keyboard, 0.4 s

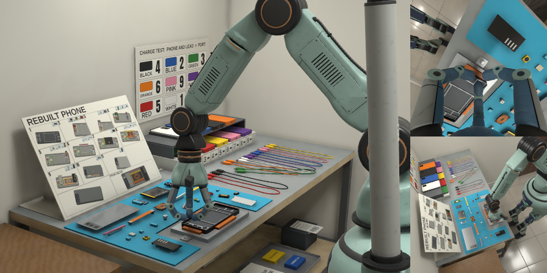R -32 571 1297, 1 99 -17, -88 9 47, 15, tips 0 -16 132, 14 8 131, -13 7 131. Base. Camera 614, 0 26 96, 100 -1 0

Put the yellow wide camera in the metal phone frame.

> a78 s20 i7 q11 j2 index 0 1 0
